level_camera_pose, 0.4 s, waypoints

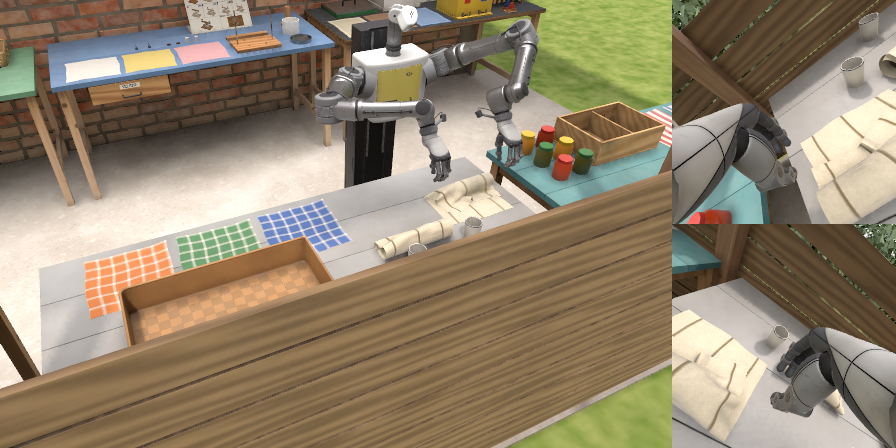R 371 1031 1585, 0 100 0, 42 0 -91, 32, tips 15 26 134, 25 75 135, 6 75 135, -11 76 131. L 634 1035 1686, 0 100 0, -43 0 90, 32, tips 15 -28 134, 25 -78 136, 6 -76 135, -12 -75 131. Base. Camera 1188, 0 62 78, 100 0 0
R593758646500600500542500409032t500500500i500500500m500500500r500500500 L658759671500600500457500590032t500500500i500500500m500500500r500500500 B500500500

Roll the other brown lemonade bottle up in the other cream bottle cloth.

Ri500501500 L658759671500600500457500590038t515426470i504427473m498413478r493423478
